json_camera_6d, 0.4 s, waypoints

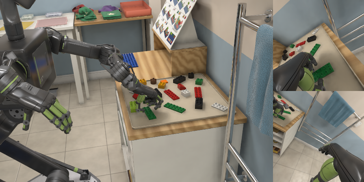R -242 94 792, 6 88 47, 100 -5 -4, 96, tips 15 -12 123, 21 106 124, 4 106 125, -13 107 122, -28 104 102. L 56 88 1247, 8 91 40, -96 19 -23, 27, tips 16 -18 106, 16 -76 108, 6 -43 74, -10 -40 66, -21 -39 60. Base. Camera 679, -6 -88 -47
{"right": {"position": [-0.242, 0.094, 0.792], "rotation": [0.012, -0.469, 0.883, 0.998, -0.050, -0.041], "gripper": 0.096, "thumb": [0.015, -0.012, 0.123], "index": [0.021, 0.106, 0.124], "middle": [0.004, 0.106, 0.125], "ring": [-0.013, 0.107, 0.122], "little": [-0.028, 0.104, 0.102]}, "left": {"position": [0.056, 0.088, 1.247], "rotation": [0.284, 0.368, -0.886, -0.955, 0.190, -0.227], "gripper": 0.027, "thumb": [0.016, -0.018, 0.106], "index": [0.016, -0.076, 0.108], "middle": [0.006, -0.043, 0.074], "ring": [-0.010, -0.040, 0.066], "little": [-0.021, -0.039, 0.060]}, "base": [0.000, 0.000, 0.000]}

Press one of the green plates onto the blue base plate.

{"right": {"position": [-0.242, 0.094, 0.792], "rotation": [0.012, -0.468, 0.884, 0.998, -0.051, -0.041], "gripper": 0.096, "thumb": [0.015, -0.012, 0.123], "index": [0.021, 0.106, 0.124], "middle": [0.004, 0.106, 0.125], "ring": [-0.013, 0.107, 0.122], "little": [-0.028, 0.104, 0.102]}, "left": {"position": [0.055, 0.092, 1.249], "rotation": [0.286, 0.366, -0.885, -0.954, 0.191, -0.229], "gripper": 0.027, "thumb": [0.017, -0.018, 0.107], "index": [0.016, -0.076, 0.108], "middle": [0.006, -0.043, 0.075], "ring": [-0.011, -0.040, 0.066], "little": [-0.022, -0.039, 0.059]}, "base": [0.000, 0.000, 0.000]}
